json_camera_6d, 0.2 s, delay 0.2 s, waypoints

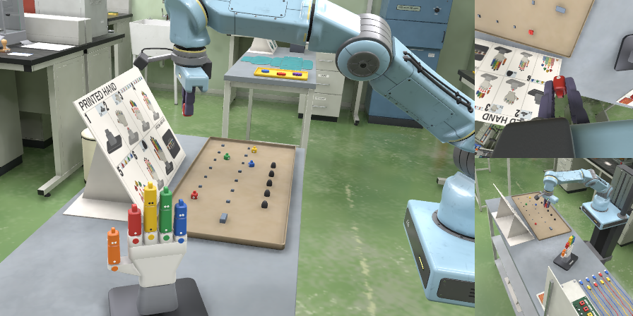R -103 -109 956, -10 88 46, 30 47 -83, 17. Base. Camera 1430, 7 -93 -37
{"arm": {"position": [-0.103, -0.109, 0.956], "rotation": [0.948, -0.057, 0.314, 0.303, 0.465, -0.832], "gripper": 0.017}, "base": [0.000, 0.000, 0.000]}

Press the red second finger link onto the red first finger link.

{"arm": {"position": [-0.103, -0.108, 0.955], "rotation": [0.946, -0.060, 0.317, 0.308, 0.465, -0.830], "gripper": 0.000}, "base": [-0.003, 0.100, -0.001]}
